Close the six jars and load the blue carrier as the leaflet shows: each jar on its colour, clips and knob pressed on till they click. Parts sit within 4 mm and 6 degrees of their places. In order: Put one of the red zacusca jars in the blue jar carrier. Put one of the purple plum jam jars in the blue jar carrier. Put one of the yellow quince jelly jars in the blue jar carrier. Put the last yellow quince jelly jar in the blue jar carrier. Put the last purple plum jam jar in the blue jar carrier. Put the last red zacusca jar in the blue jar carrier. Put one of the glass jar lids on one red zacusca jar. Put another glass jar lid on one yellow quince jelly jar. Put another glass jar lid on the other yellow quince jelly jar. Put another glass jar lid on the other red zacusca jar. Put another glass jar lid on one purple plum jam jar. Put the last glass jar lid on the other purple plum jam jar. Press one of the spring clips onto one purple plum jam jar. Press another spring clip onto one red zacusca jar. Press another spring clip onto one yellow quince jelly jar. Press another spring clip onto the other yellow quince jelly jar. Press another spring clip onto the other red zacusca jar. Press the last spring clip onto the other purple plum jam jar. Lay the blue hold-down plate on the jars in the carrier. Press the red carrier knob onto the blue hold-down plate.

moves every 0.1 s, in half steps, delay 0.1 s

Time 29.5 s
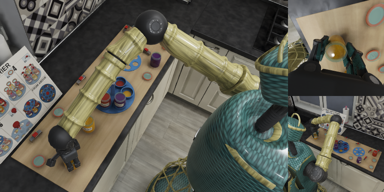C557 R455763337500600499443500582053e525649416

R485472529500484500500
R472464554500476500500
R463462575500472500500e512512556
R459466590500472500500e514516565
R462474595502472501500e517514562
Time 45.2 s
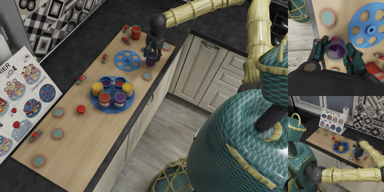C557 R540756480500600500433500574053e650664511

R410474446499508502500e393458483
R410476443499506502500e395464480
R410480443499506502500e398470477
R410484443500506503500e400474474
R409486445502506501500e399478470
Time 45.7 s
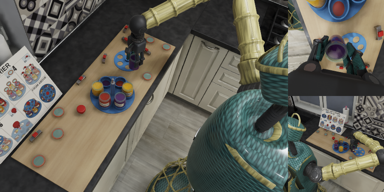C557 R516749466500600500438501578053e622653506

R410488443500506500500e398484467
R410494443499506502500e401488464
R410498443500506503500e403492461
R421508452500508503500e414500464
R440516462499508502500e434506473
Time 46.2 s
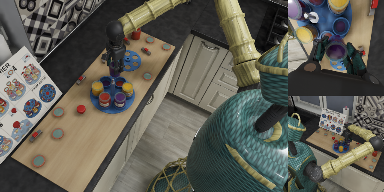C557 R492748451500600500442500582053e594649497

R465518477499506502500e460508483
hold
R499500502
R502496501
hold
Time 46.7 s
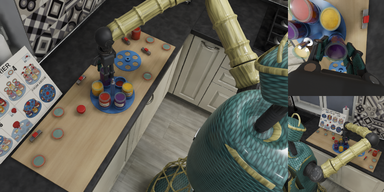C557 R483751445500600499446500584053e585650493

R500510500
R500532500
R502544501
R500540500e489520504
R500528500e492518504
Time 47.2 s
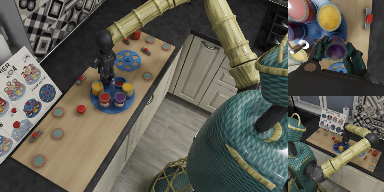C557 R483755445500600499446500584053e583652493

R501522498e493512502
R501516498e494508501
Re497504500
R500500500
hold
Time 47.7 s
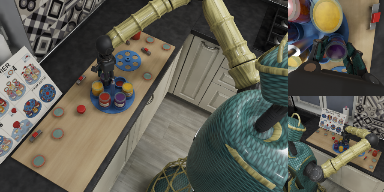C557 R483762445500600499446500584053e581655493

hold
R500500500501500498513
hold
hold
hold
R501484498
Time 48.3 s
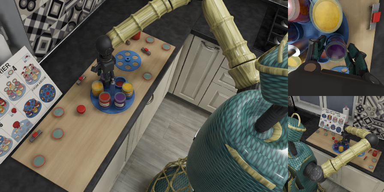C557 R483762445500600500446500584067e581655493

R501458498
R500438500e518476499
R502434504500502500500e523476500
R506446518500510500500e527478504
R515466535500522500500e534484509
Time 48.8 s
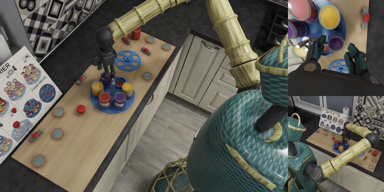C557 R483750446500600500447500585067e585650493

R525480558500530500510e546492516
R535488582500532500500e558498524
R537492594500530500500e566500527
R539494598500528500500e563506527
R539498595500524500500e561512526
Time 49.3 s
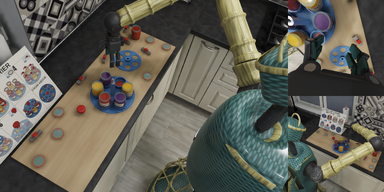C557 R491745466499600500472500596077e598648498

R539500595501522498500e558514524
R542500595501522498500e556512519
R540500597500522500500e555512518
R539502595500522500500e550514517
R540506594501522498500e549516516
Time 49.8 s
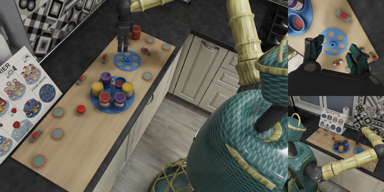C557 R502746492499600499493501600077e615652504

R539506595501522498500e547518515
R539506595501522498500e541516513
R540508594503524500500e538514510
R540508594502526501500e535516510
R539510593500528500500e531518509
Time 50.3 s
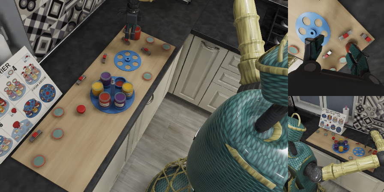C557 R513748518500600500514501599077e627657508

R535512587501532498500e522516508
R527516568503530500500
R517514542503524500500
R509510520501516498500
hold
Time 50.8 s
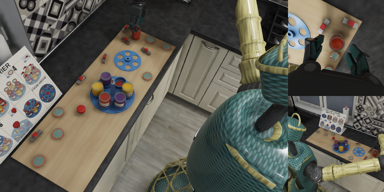C557 R520751536500600499537501593077e632660510

R500500500
hold
hold
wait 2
R498498496
hold
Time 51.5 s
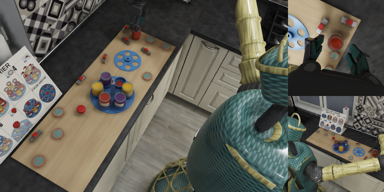C557 R520752537500600500540500592077e632660510

hold
hold
R497516497
R497534497
R497546497e493520505
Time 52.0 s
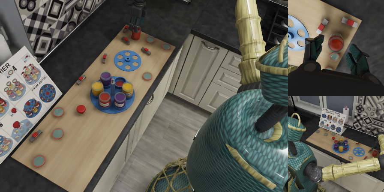C557 R520754536500600500540500592077e632661510

R498544499
R501534498
R501520498502500501500
R500508497
hold
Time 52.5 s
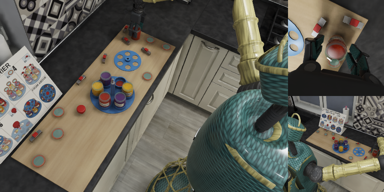C557 R520763536500600500540500592077e630664511

hold
R500500500500500500460
R501500498500500500460
R500498497500500500460
R500498497500500500460
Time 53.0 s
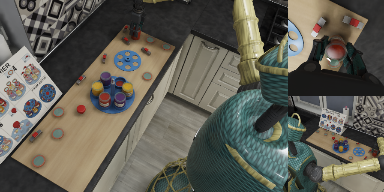C557 R520764536500600500540500592054e630665511

R498494496500500500490
R498472490500500500490
R495448481500500500490
R489432456e511476493
R485434429500502500500
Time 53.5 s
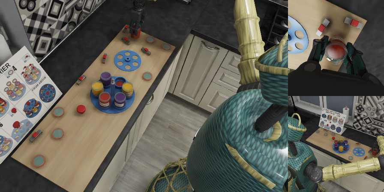C557 R519757534500600500540500592054e630662510

R480446413500504500500
R480460404
R480472400e486474489
R479480398e482480491
R479488398497502500500e476478488
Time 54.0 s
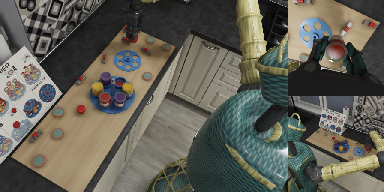C557 R514746510500600501542500591054e630653507

R479492398e470476486
R479494396500502500500e464476484
R479496396500502500500e460476483
R477500397e455478482
R478502400e454478481
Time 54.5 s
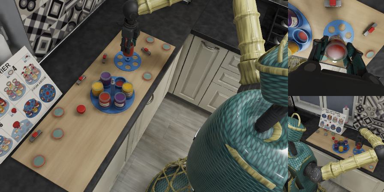C557 R509745485500600501543499590054e621647503

R479506398498502499500e449480480
R479508398e446480477
R479512398499502502500e443482475
R480514404499502502500e446484475
R484518423e449490477
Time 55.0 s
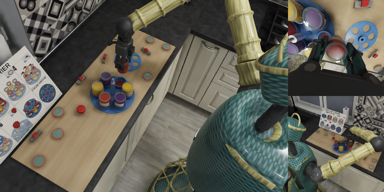C557 R504747458500600500545500589054e607641497

R488518444500502500500e460498483
R495510471e478502492
R499502492e494502498
Re502500501
hold
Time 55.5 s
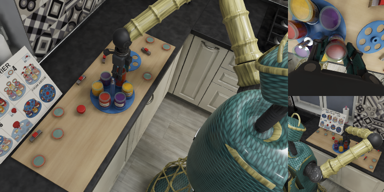C557 R501751446500600500546500589054e598640493

hold
hold
hold
R500498500
hold
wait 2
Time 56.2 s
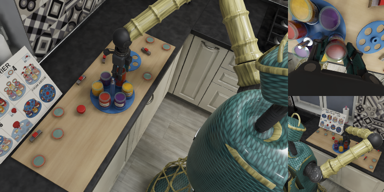C557 R501751446500600500546500589054e598640493

R501520498
R501542498
R500546500
R500534500
R501524498e492516507
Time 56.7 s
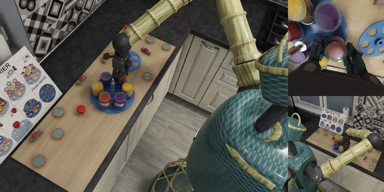C557 R501759446500600500546500589054e595642493

R501518498
R500512500
hold
hold
R500500497500500500513
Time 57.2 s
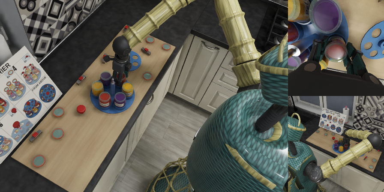C557 R501762446500600500546500589054e593644494

hold
hold
hold
R500494500
R500472500
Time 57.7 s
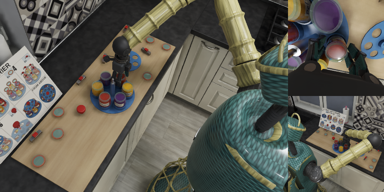C557 R501762446500600500546500589067e593644494

R502448501
R507436511e537480502
R514440527500500500505e548488510
R527458555e563498520
R537476581e574508529
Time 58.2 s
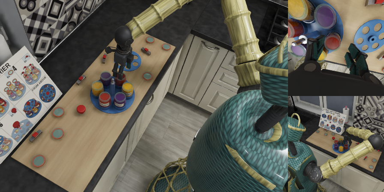C557 R503749450499600500546500589072e601640495

R544494592e577520531
R546504593e574522529
R545510590e570528528
R544514589e567528525
R544516589e562528522
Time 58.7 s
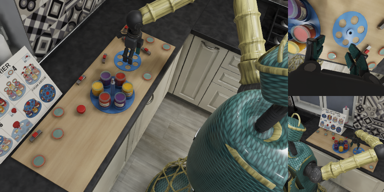C557 R515749474499600500546501589072e621645503

R545518590e562530519
R543518591e560532518
R544522589e554532515
R544522589e551530513
R544524589e548530510
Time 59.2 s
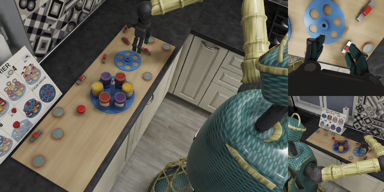C557 R527754499499600499546501589072e638654508

R542526588e547530509
R542528588e541534510
R542530585e537532509
R540532581e531530507
R531530566e522524505
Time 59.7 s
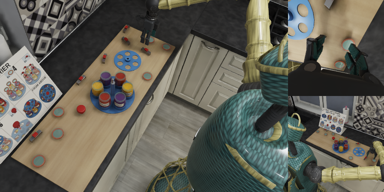C557 R538762523499600499546501589072e650663511

R524528547e512518504
R512514523e506508502
R503504505
hold
hold
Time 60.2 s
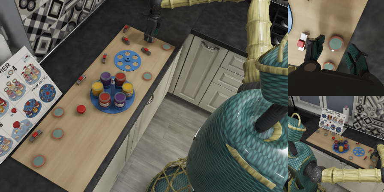C557 R543767532500600500546500589072e654667512

hold
hold
R498510499
R497522497
R497524497
R498518499
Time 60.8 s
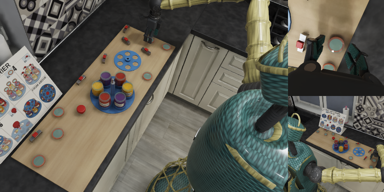C557 R542769532500600500546500589072e653667512

hold
hold
R500498497500500500460
R500500497500500500460
R500500500500500500460
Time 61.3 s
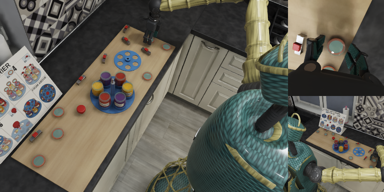C557 R542771532500600500546500589071e652668512

R500498500500500500460
R498496496500500500490
R493476487500500500490
R488452473500500500490e504486495
R476440450e495476493
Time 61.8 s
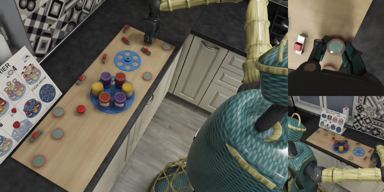C557 R542770531500600500546500589051e652667512

R465442428e481468492
R458450418e469464491
R458458412e465464490
R457464409e459466490
R456468408e452468490
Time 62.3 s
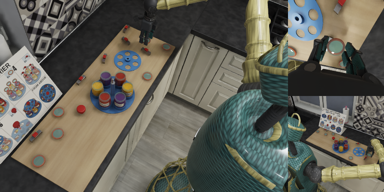C557 R533756513500600500546500589051e647659510

R456474408e449468487
R454476407e447468486
R454478407e443468485
R454480407e440468482
R456484408e437470480
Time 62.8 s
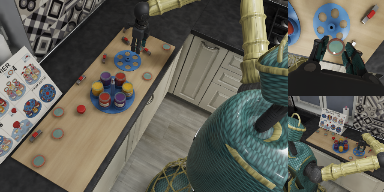C557 R523750491500600500546500589051e632649506

R455488405e434472477
R454490407e430474475
R454492407e429476474
R454498407e426480471
R457504409e424484470
